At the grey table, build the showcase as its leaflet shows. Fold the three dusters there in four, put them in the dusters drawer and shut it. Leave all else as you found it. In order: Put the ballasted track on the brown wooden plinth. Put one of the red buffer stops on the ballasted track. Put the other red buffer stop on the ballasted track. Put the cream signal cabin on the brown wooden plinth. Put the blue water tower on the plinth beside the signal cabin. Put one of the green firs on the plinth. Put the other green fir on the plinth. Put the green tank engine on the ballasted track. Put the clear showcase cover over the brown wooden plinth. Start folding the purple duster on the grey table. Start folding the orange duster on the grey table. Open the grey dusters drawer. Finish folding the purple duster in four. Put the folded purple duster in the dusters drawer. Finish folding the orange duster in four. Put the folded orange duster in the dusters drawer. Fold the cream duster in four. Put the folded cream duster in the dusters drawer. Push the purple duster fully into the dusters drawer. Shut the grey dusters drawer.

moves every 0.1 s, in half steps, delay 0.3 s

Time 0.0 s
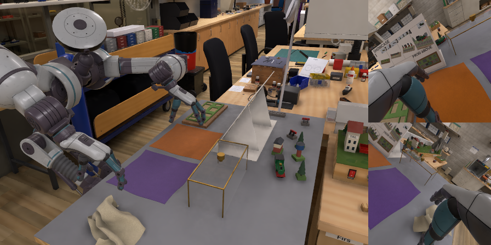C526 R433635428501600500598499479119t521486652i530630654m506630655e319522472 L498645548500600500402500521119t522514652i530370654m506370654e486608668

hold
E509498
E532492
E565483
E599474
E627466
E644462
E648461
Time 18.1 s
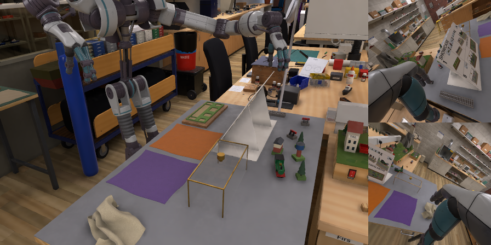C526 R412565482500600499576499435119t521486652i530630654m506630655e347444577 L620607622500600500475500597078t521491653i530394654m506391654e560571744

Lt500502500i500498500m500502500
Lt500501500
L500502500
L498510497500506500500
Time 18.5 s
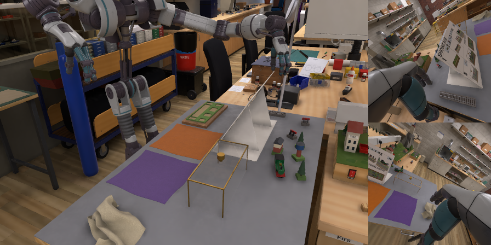C526 R411565482500600499576499435119t521486652i530630654m506630655e347444577 L621608622500600500477500597074t521489653i530395654m506393654e560572742

L496520493500512500500t500499500i500501500m500501500
L492532490500520500500
L490540490500526500500m500502500
L486546487500530500500t500497500i500502500m500501500
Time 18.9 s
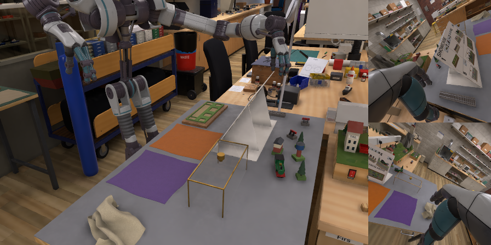C526 R411565482500600499576499435119t521486652i530630654m506630655e347444577 L620610621500600500481500598074t521489653i530395654m506394654e560573742

L488550486500532500500t500499500i500501500m500501500e496514472
L487552484500534500500t500497500i500502500m500501500e496514468
L487554484500534500500t500499500m500502500e495516462
L487554484500532500500t500497500i500502500m500501500e494518460
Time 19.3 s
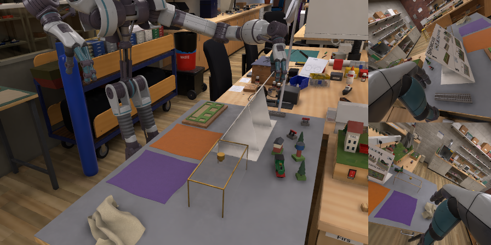C526 R412565482500600499576499435119t521486652i530630654m506630655e347444577 L618619619500600500501500600071t521488653i530396654m506396654e559576737

L486554483500532500500t500499500m500501500e494516456
L486558483500532500500t500498500i500502500
L486562483500530500500t500499500m500502500
L488566482500522500500t500498500m500501500
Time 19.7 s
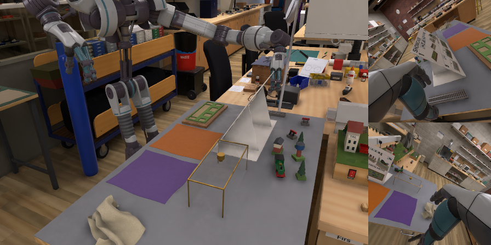C526 R412565482500600499576499435119t521486652i530630654m506630655e347444577 L615630616500600500525500597068t521486653i529398654m506397655e558580729

L488566482500516500500t500494500i500504500m500502500
L491556484500510500500t499500500i500501500m499500500
L493542488502508499500t500501500m500502500
L497522495m500501500
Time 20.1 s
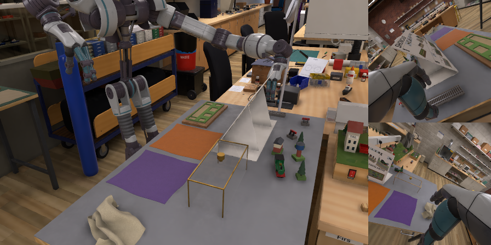C526 R412565482500600499576499435119t521486652i530630654m506630655e347444577 L612645612500600499542501591062t522482653i529401654m506399655e556584719

hold
hold
hold
L500506500
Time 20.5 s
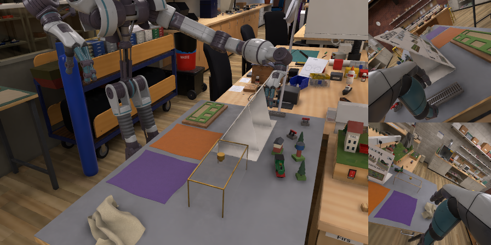C526 R412565482500600499576499435119t521486652i530630654m506630655e347444577 L612649611500600500545500590064t521484653i529401654m506399655e555586715

L497510499t500498500i500501500m500502500
L497516499t500497500i500502500m500501500
L497520499t500493500i500504500m500502500
L496524500t500498500i500502500m500502500
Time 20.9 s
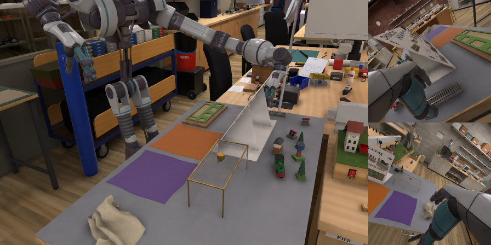C526 R412565482500600499576499435119t521486652i530630654m506630655e347444577 L611651611500600500544500590062t521483653i529401654m506400655e555586715

L494528501t500496500i500503500m500503500
L496526500498502501500t500501500i500501500m500501500
L496524500t500499500
L497518499t500501500m500502500
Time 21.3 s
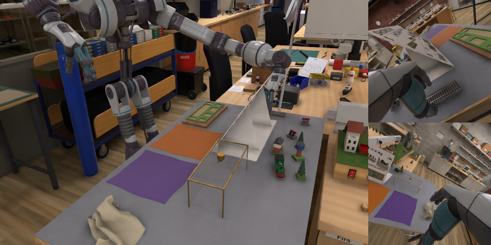C526 R411565482500600499576499435119t521486652i530630654m506630655e347444577 L610656611500600500544500590055t521479653i529404654m506403655e554588715

L497514499
hold
hold
hold
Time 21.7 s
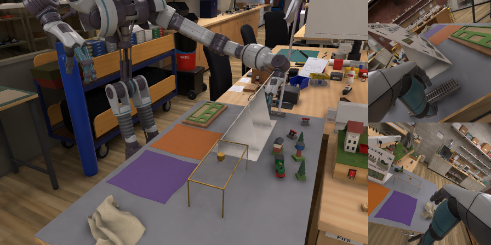C526 R412565482500600499576499435119t521486652i530630654m506630655e347444577 L610659610500600499545501589055t521480653i529405655m506405655e553590714

hold
L500502500
L500504500
L500504500
hold
L500502500
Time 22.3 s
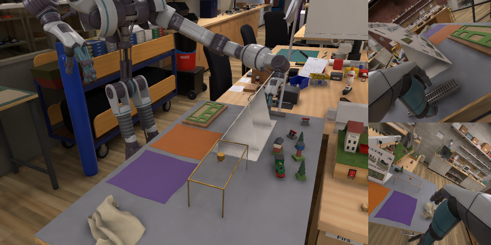C526 R412565482500600499576499435119t521486652i530630654m506630655e347444577 L610660610500600499545501589054t521480653i529405654m506405655e552590714

L500504500
hold
L500502500
L500502500
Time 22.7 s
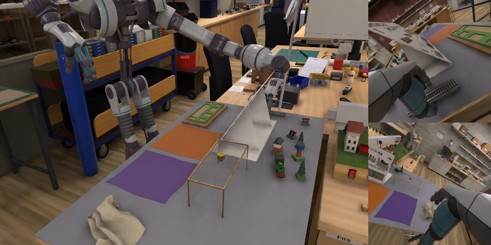C526 R412565482500600499576499435119t521486652i530630654m506630655e347444577 L610660610500600499545501589054t521480653i529405655m506405655e552590714

L500504500
L500504500e503494501
hold
L501502502
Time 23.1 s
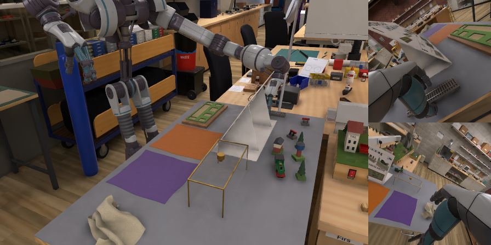C526 R412565482500600499576499435119t521486652i530630654m506630655e347444577 L610661610500600499545501589054t521480653i529405655m506405655e552590713

hold
L500504500
hold
L500502500
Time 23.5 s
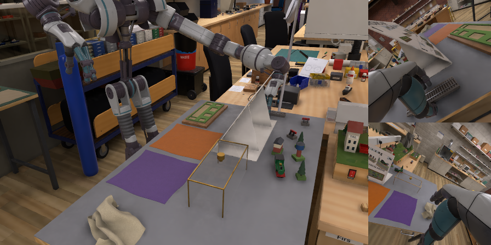C526 R412565482500600499576499435119t521486652i530630654m506630655e347444577 L610662611500600499545501589054t521480653i529405655m506405655e552590714

L500504500
hold
L500502500
L500502500
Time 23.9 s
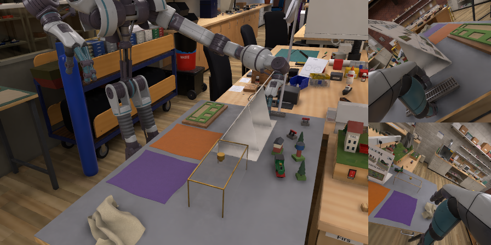C526 R412565482500600499576499435119t521486652i530630654m506630655e347444577 L610662611500600499545501589054t521480653i529405654m506405655e552590713

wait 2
L500500500t500496500i500503500m500504500
L500498500t500498500i500501500m500501500
Lt500494499i500504499m500502499
L500498500t501490498i500506499m500503499
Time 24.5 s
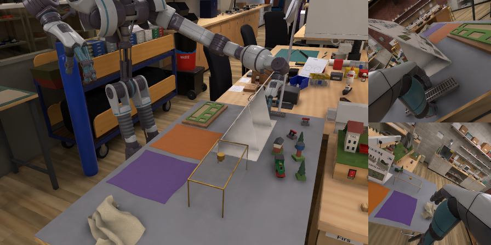C526 R411565482500600499576499435119t521486652i530630654m506630655e347444577 L610662611500600500545500589054t521479653i529405655m506406655e552590713

L500498500t501488498i500507499m500504499
Lt500502501i501499501m500500501
Lt499502501i501500501m500502501
Lt499505501i500497501m500505501
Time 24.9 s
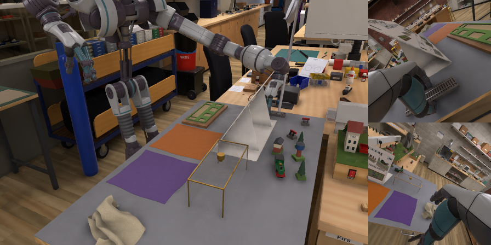C526 R412565482500600499576499435119t521486652i530630654m506630655e347444577 L610662611500600499545501589039t522470652i529411654m506409654e552590713

Li500499500m500509500
Lm500505500
Lm500506500
Lt500496500i500503500m500500499
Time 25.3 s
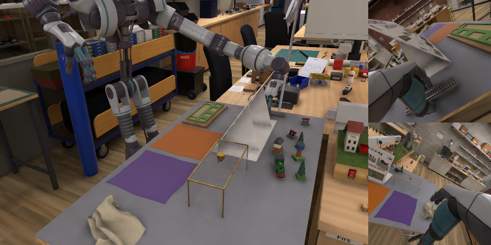C526 R412565482500600499576499435119t521486652i530630654m506630655e347444577 L610662610500600499545501589041t521474653i530409655m506416655e552590713

Lt501491499i500506499m500501499
Lt501487498i500508499m500502499
Lt500490498m500504499
Lt500491498i500506499m500507498
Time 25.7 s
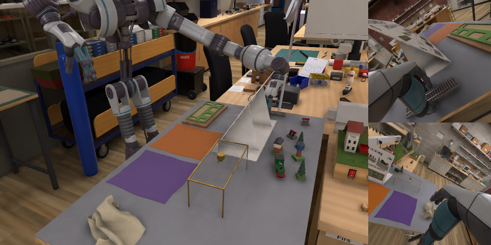C526 R412565482500600499576499435119t521486652i530630654m506630655e347444577 L610662611500600499545501589035t522470653i530413654m506416654e552590713

Lm500508498
hold
Lt499490498
hold
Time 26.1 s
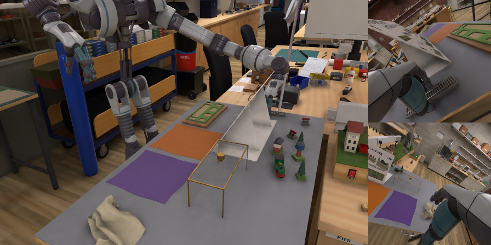C526 R412565482500600499576499435119t521486652i530630654m506630655e347444577 L610662611500600499545501589033t522470653i530415654m506417655e552590713

hold
L499484503
L497470506502500499500
L489454513
L477452517
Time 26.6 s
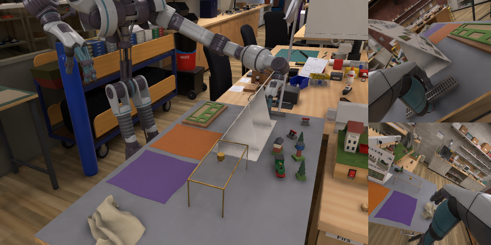C526 R412565482500600499576499435119t521486652i530630654m506630655e347444577 L610661611500600499545501589033t522470653i530415654m506417655e552590714

L464454525500498500500
L450460530500496500500
L441470538
L435474539499496503500e498498583
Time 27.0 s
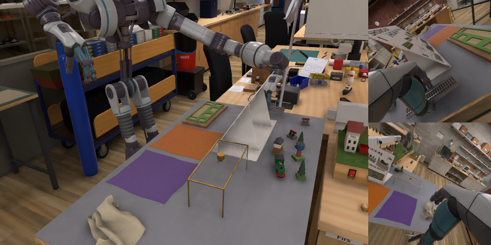C526 R412565482500600499576499435119t521486652i530630654m506630655e347444577 L607653613501600500545500589033t522470653i530415654m506417655e554588724

L433478535499494503500
L432480531499492503500
L434486525501484502500
L437492519501476502500
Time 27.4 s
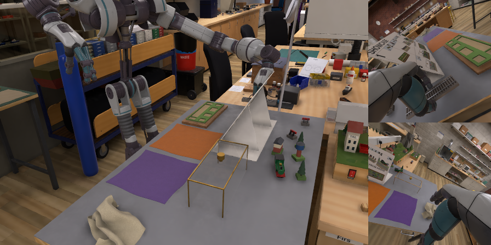C526 R412565482500600499576499435119t521486652i530630654m506630655e347444577 L594647620501600500542499591033t522470653i530415654m506417655e554588741

L439494513498470501500
L438496512498470501500
L438496512499470503500
L439494509499470503500
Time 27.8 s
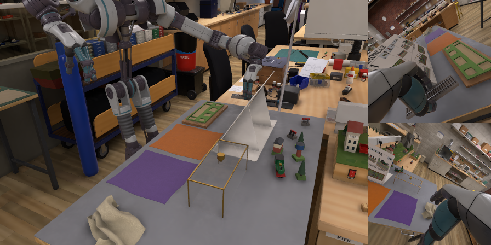C526 R412565482500600499576499435119t521486652i530630654m506630655e347444577 L580644625501600500527499596033t522470653i530415654m506417655e551588754

L439494509500470500500
L437496510500470500500
L439496509500470500500
L441498505501470502500
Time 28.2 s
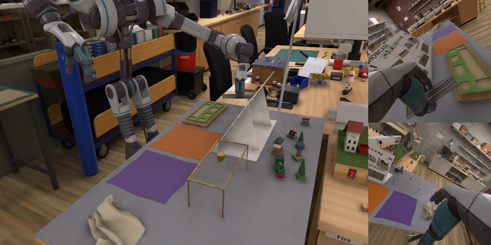C526 R412565482500600499576499435119t521486652i530630654m506630655e347444577 L567643628500600500506500600033t522470653i530415654m506417655e549588764

L447500500500470500500
L450502493500468500500
L454504487500468500500
L456504483500470500500
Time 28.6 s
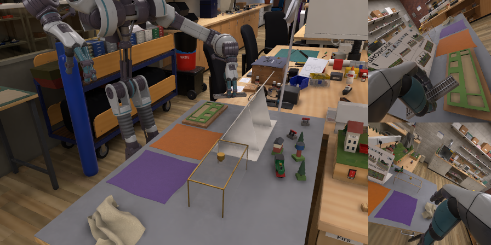C526 R411565482500600499576499435119t521486652i530630654m506630655e347444577 L556642629500600501487499599033t522470653i530416654m506417655e546591768

L456504483500470500500
L456504483500470500500
L456504483500470500500e486538467
L456506483500470500500e483540461
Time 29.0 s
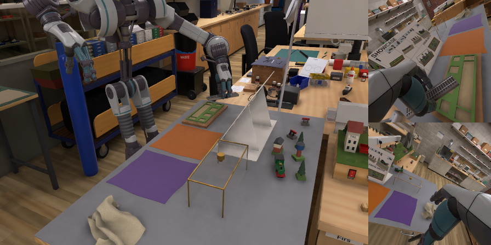C526 R412565482500600499576499435119t521486652i530630654m506630655e347444577 L547643626500600500465500594033t522470653i530415654m506417655e543598765

L459506484502470499500e481542458
L458506482502470499500e478544453
L456506483502470499500t498490498m501506498
L455506481500470500500
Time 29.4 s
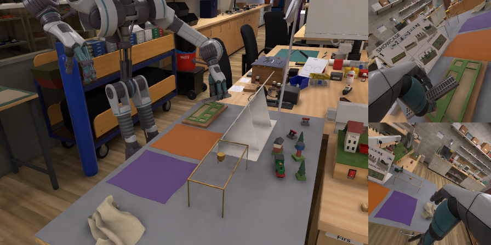C526 R412565482500600499576499435119t521486652i530630654m506630655e347444577 L537644623499600500443500582033t522470653i530416654m506417655e539606758

L455508481500470500500
L457512480502470499500
L457522480502472499500
L462528480502476499500
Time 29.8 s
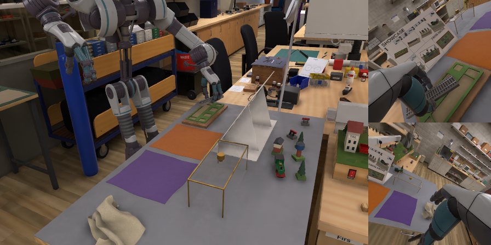C526 R412565482500600499576499435119t521486652i530630654m506630655e347444577 L529645619499600500429500570033t521470653i530416654m506417655e534616748

L470532483502482499500
L478528485502488499500
L487518493500494500500
L496506497500498500500
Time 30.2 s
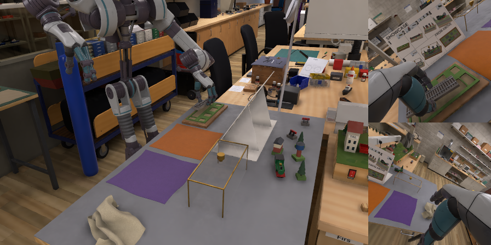C526 R411565482500600499576499435119t521486652i530630654m506630655e347444577 L521650616499600500417499555033t521470653i530416654m506417655e526624738

L500500500
hold
hold
hold
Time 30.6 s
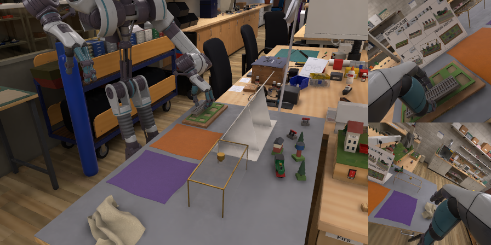C526 R412565482500600499576499435119t521486652i530630654m506630655e347444577 L519652614500600500414499552033t521470653i530416654m506417655e525626736

L500502500500498500500t500489498m500506498
L500504500
L499506498500498500500
L501506497500498500500
L501506497e503500496
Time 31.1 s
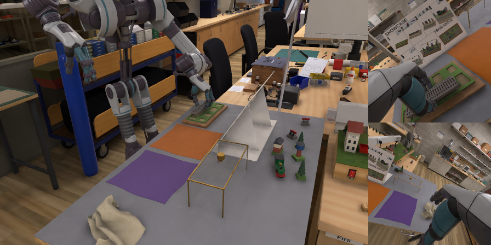C526 R412565482500600499576499435119t521486652i530630654m506630655e347444577 L519653614499600500414499551033t521470653i530416654m506417655e524626736

L499506498500498500500e503498496
hold
hold
hold
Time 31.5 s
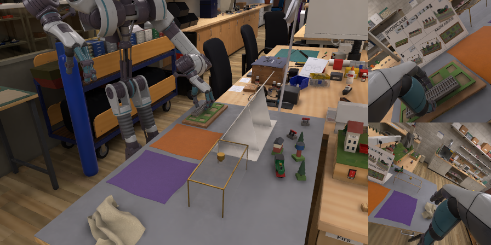C526 R412565482500600499576499435119t521486652i530630654m506630655e347444577 L519655614499600500413499550033t521470653i530416654m506417655e524626736

hold
hold
hold
L500502500
hold
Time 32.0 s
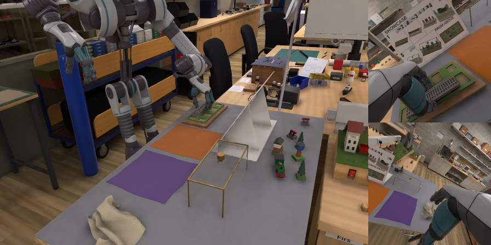C526 R412565482500600499576499435119t521486652i530630654m506630655e347444577 L519655613499600500413499550033t521470653i530416654m506417655e524626736

L500502500
L500502500
Lt501489498
L500502500
L500502500
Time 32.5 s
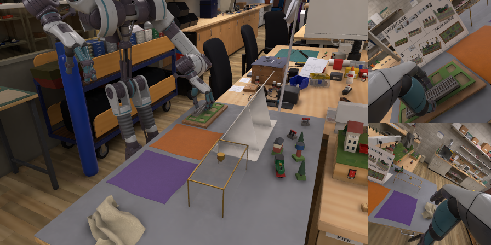C526 R412565482500600499576499435119t521486652i530630654m506630655e347444577 L519655613499600500413499550033t521470653i530416654m506417655e524626736

L500502500
L500502500
hold
L500504500
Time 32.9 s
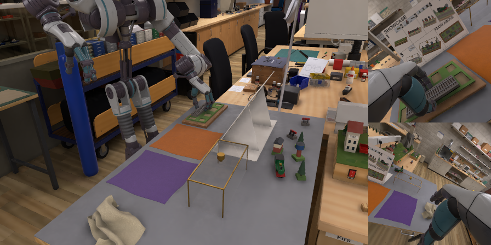C526 R411565482500600499576499435119t521486652i530630654m506630655e347444577 L519656613499600500413499550033t521470653i530416654m506417655e524627736

L500500500
Lm500504499
Lm500506498
hold
hold
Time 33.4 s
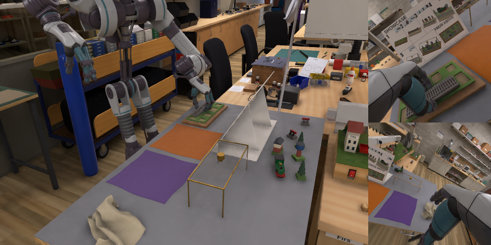C526 R412565482500600499576499435119t521486652i530630654m506630655e347444577 L519656614499600500413499550033t521470653i530416654m506417655e524627736

hold
Lt500494499i500502500m500503499
Lt500499500i500501500m500501500
Lt500501500i500499500m500499500
hold
Lt500501500i500498500m500498500
Lm500498500
